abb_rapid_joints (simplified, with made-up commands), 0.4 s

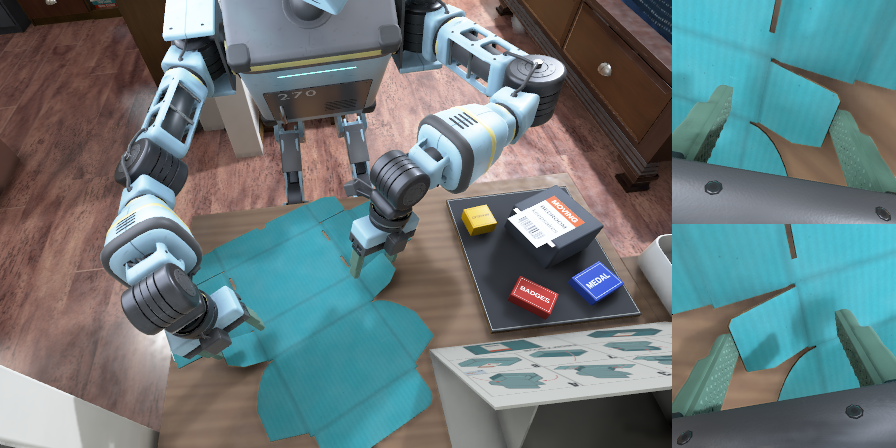R joints 117 17 -58 43 75 -103 0, 688 -205 54, -9 21 -97, -39 89 22, 75. L joints 131 24 -94 90 -86 75 -91, 578 54 51, 9 -20 -98, -40 89 -22, 75. Torso joints 254. Base. Camera 965 -25 708, -60 2 -80, 13 99 -7
T_ROB_R: MoveAbsJ [116.9,17.3,-57.8,43.0,75.2,-102.8,-0.4], v10, fine, tool0;
T_ROB_R: g_MoveTo 75.0;
T_ROB_L: MoveAbsJ [130.8,24.3,-94.0,89.9,-85.8,75.3,-90.7], v10, fine, tool0;
T_ROB_L: g_MoveTo 75.1;
Set_torso [254.1];
Set_base [0.0,0.0,0.0];

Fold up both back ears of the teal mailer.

T_ROB_R: MoveAbsJ [118.3,13.7,-49.2,32.3,85.3,-107.2,-3.2], v150, fine, tool0;
T_ROB_R: g_MoveTo 72.0;
T_ROB_L: MoveAbsJ [127.3,28.8,-87.4,94.1,-87.9,61.6,-91.2], v150, fine, tool0;
T_ROB_L: g_MoveTo 72.0;
Set_base [0.0,0.1,0.0];
